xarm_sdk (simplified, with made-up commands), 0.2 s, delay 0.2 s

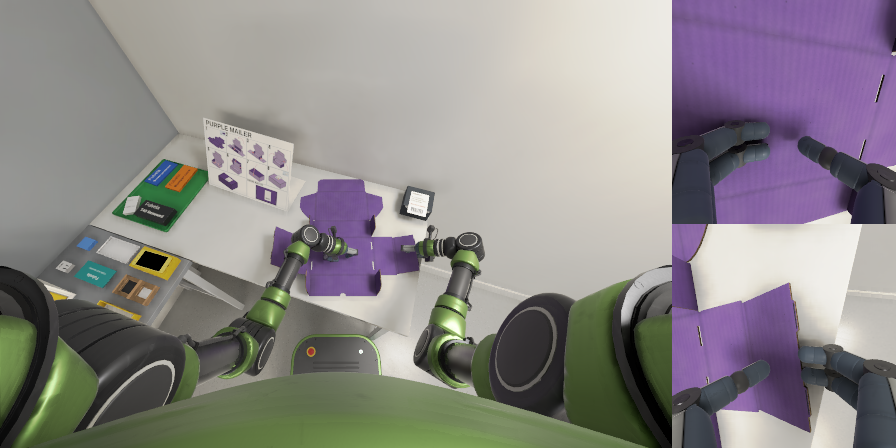R 473 -299 36, 29 22 -93, -6 -97 -25, 28, tips 0 -22 129, 12 22 131, -12 23 130. L 463 -28 8, 7 -26 -96, -3 -97 26, 26, tips 0 22 129, 12 -22 131, -12 -20 130. Base. Head 0 60. Camera 96 -2 906, 50 0 -87, 0 -100 0
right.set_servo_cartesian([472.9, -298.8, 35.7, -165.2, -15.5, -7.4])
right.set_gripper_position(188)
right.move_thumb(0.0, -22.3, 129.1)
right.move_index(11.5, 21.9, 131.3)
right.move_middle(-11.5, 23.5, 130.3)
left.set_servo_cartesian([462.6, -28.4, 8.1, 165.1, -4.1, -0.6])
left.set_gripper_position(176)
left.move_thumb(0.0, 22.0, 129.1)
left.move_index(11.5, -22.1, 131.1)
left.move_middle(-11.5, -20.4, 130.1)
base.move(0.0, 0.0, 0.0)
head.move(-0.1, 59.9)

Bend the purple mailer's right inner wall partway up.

right.set_servo_cartesian([476.0, -273.7, 68.2, -163.9, -7.6, -12.9])
right.set_gripper_position(160)
right.move_thumb(0.0, -22.4, 129.2)
right.move_index(11.5, 19.6, 129.5)
right.move_middle(-11.5, 19.9, 130.6)
left.set_servo_cartesian([461.1, -28.5, -1.2, 164.3, -4.3, -0.7])
left.set_gripper_position(222)
left.move_thumb(0.0, 22.2, 128.9)
left.move_index(11.5, -21.3, 131.1)
left.move_middle(-11.5, -34.4, 139.1)
base.move(0.1, 0.0, 0.0)
